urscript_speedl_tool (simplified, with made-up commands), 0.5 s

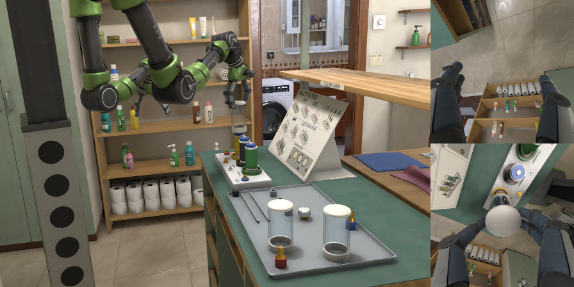R 77 237 1444, -3 100 -3, -72 -4 -70, 50, tips 0 -34 145, 12 34 147, -12 34 146. L -299 295 1683, 10 98 16, -98 7 19, 126, tips 0 75 145, 12 -74 147, -12 -74 147. Base. Camera 1345, -1 26 97, 100 5 0

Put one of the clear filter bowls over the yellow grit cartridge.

right: speedl(in_tool([0.000, -0.008, 0.144, 0.00, 0.00, 0.00]), a=5)
right: rq_move(183)
right: set_thumb([0.000, 0.000, 0.000])
right: set_index([0.000, 0.000, 0.000])
right: set_middle([0.000, 0.000, 0.000])
left: speedl(in_tool([0.000, 0.000, 0.000, 0.00, 0.00, 0.00]), a=5)
left: rq_move(0)
left: set_thumb([0.000, 0.000, 0.000])
left: set_index([0.000, 0.000, 0.000])
left: set_middle([0.000, 0.000, 0.000])
set_base([0.000, 0.000, 0.000])
